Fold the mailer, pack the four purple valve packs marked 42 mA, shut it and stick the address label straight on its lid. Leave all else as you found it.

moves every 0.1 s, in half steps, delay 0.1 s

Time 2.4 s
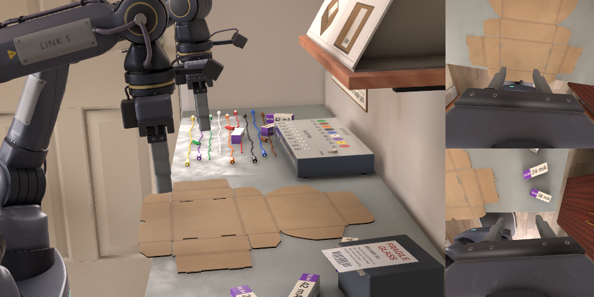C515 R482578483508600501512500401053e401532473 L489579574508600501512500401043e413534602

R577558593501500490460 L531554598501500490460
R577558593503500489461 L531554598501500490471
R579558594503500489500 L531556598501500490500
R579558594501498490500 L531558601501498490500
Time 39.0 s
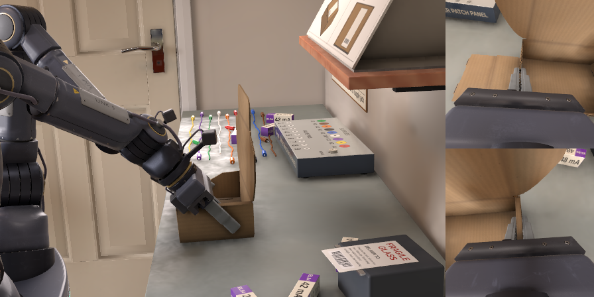C515 R502616537566575507511500401009e416533484 L489613588582557510512500401003e389528610

R497502503499500499495
R499502501499500499495
R499502501499498499495
hold
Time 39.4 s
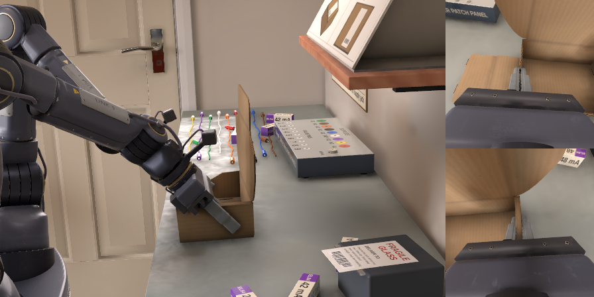C515 R502616537566575507511499401009e416533484 L489613588582557510512500401003e389528610

R499502501500500500500
hold
hold
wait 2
R499506501500500500509
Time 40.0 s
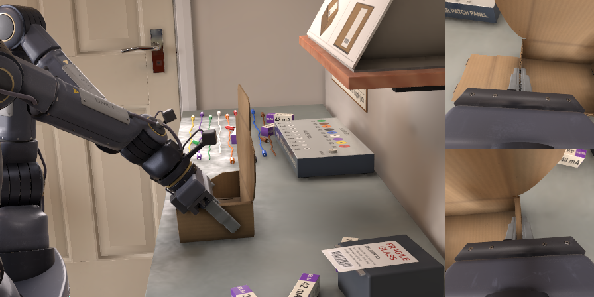C515 R502616537566575507511499401009e416533484 L489613588582557509511500401003e389528610

R499510501
R499518501
R499524501
R497528500
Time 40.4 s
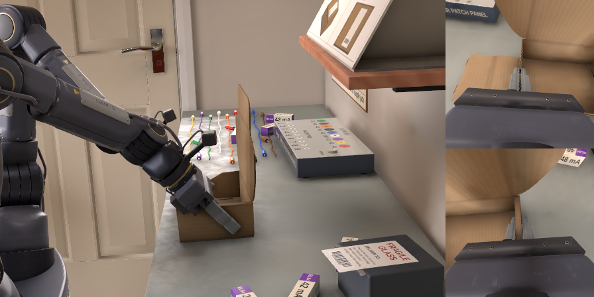C515 R502617537566575507511499401010e417533484 L489613588582557509511500401003e390528610

R499530501
R500530500
hold
R501526499500500492500
